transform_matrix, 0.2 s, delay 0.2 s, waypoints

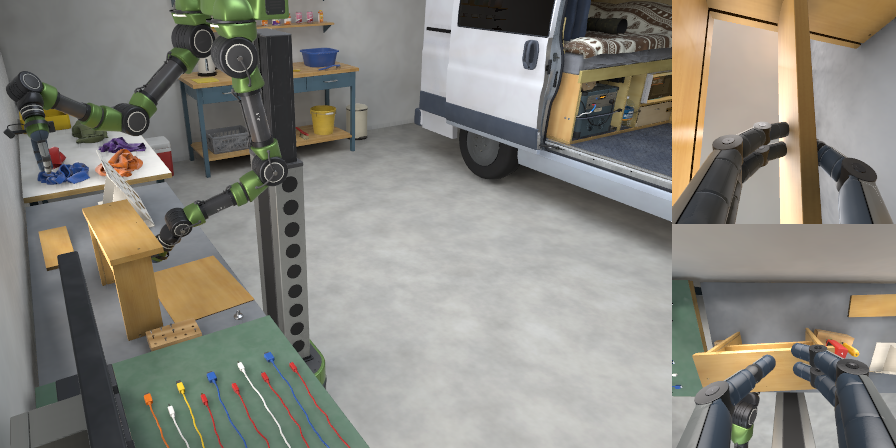R 644 59 510, 0 0 -100, 10 -99 0, 17, tips 0 -18 146, 12 16 147, -12 17 147. L 494 121 184, 89 -40 -24, -22 9 -97, 8, tips 0 23 147, 12 -2 142, -12 -2 141. Base. Camera 619 1825 1045, -43 -79 -43, -88 48 -1
right matrix: 0.995 0.100 0.003 0.644 0.100 -0.995 0.002 0.059 0.003 -0.002 -1.000 0.510; gripper: 0.017; thumb: 0.000 -0.018 0.146; index: 0.012 0.016 0.147; middle: -0.012 0.017 0.147
left matrix: -0.406 -0.221 0.887 0.494 -0.914 0.087 -0.397 0.121 0.010 -0.971 -0.237 0.184; gripper: 0.008; thumb: 0.000 0.023 0.147; index: 0.012 -0.002 0.142; middle: -0.012 -0.002 0.141
base: 0.000 0.000 0.000

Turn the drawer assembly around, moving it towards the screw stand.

right matrix: 0.996 0.090 -0.001 0.644 0.090 -0.996 0.003 0.059 -0.001 -0.003 -1.000 0.511; gripper: 0.018; thumb: 0.000 -0.019 0.146; index: 0.012 0.017 0.147
left matrix: -0.412 -0.234 0.880 0.493 -0.911 0.079 -0.405 0.120 0.026 -0.969 -0.246 0.180; gripper: 0.000; index: 0.012 -0.004 0.142; middle: -0.012 -0.004 0.141
